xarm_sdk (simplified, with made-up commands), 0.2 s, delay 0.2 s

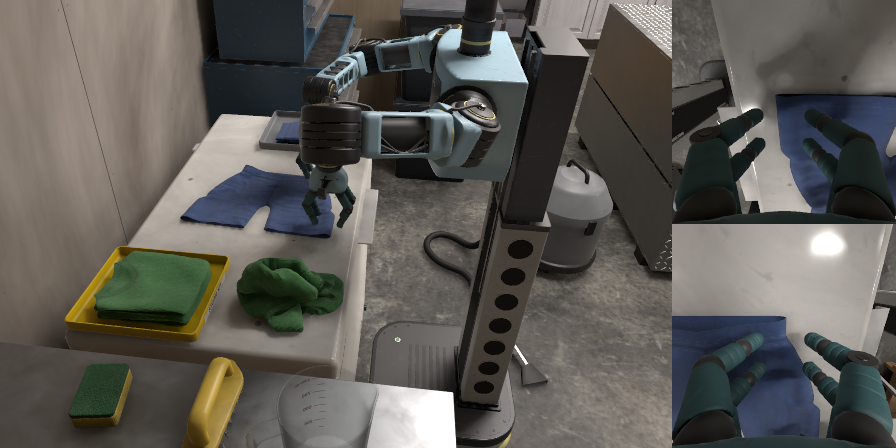R 387 -84 43, 0 0 -100, -100 5 0, 42, tips 19 -29 131, 19 29 131, -19 29 131, -19 -29 131. L 336 114 42, 0 0 -100, 100 -5 0, 42, tips 19 29 131, 19 -29 131, -19 -29 131, -19 29 131. Base. Camera 193 1132 764, 10 -80 -59, -99 -13 1
right.set_servo_cartesian([387.0, -84.3, 42.7, 179.9, 0.1, -93.1])
right.set_gripper_position(318)
right.move_thumb(18.6, -29.0, 131.0)
right.move_index(18.6, 29.0, 130.7)
right.move_middle(-18.6, 29.0, 130.7)
right.move_ring(-18.6, -29.0, 130.7)
left.set_servo_cartesian([335.9, 113.8, 41.5, -179.8, 0.1, 86.9])
left.set_gripper_position(319)
left.move_thumb(18.6, 28.9, 131.0)
left.move_index(18.6, -29.2, 131.0)
left.move_middle(-18.6, -29.2, 131.0)
left.move_ring(-18.6, 29.3, 131.0)
base.move(0.0, 0.0, 0.0)

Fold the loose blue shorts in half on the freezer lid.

right.set_servo_cartesian([387.2, -82.0, 22.2, 180.0, 0.1, -93.0])
right.set_gripper_position(319)
right.move_thumb(18.6, -28.9, 130.5)
right.move_index(18.6, 29.4, 130.7)
right.move_middle(-18.6, 29.4, 130.7)
right.move_ring(-18.6, -29.4, 130.7)
left.set_servo_cartesian([332.5, 113.2, 21.0, -180.1, -0.4, 87.4])
left.set_gripper_position(317)
left.move_thumb(18.6, 28.6, 130.7)
left.move_index(18.6, -28.9, 131.8)
left.move_middle(-18.6, -28.9, 131.8)
left.move_ring(-18.6, 29.0, 131.8)
